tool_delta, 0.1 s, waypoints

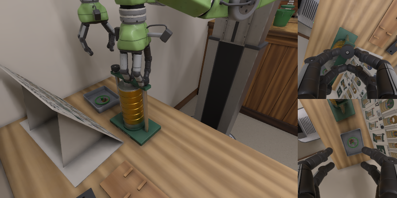R -189 203 589, 0 100 0, -88 0 -47, 60, tips 18 -38 147, 18 38 147, -18 38 147, -18 -38 147. L -39 227 399, -1 100 0, -30 0 -95, 23, tips 19 19 147, 18 -20 147, -18 -6 142, -18 5 142. Camera 464, -2 60 80, 100 3 0

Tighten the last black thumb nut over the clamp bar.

R501499499500500500501t500500500i500500500m500500500r500499500 L503491500500501561486t500481492i500526489m500509496r500491496
